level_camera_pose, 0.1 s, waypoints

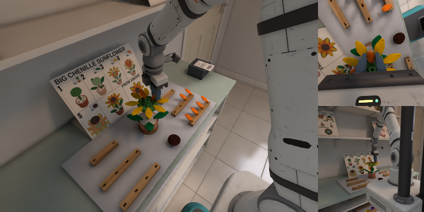R -5 447 505, 6 100 4, 50 1 -86, 22. Base. Camera 644, 1 71 70, 100 -2 0
R499612376506600504550501414022 B500500500

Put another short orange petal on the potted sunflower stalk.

R499612376507600504551500414032
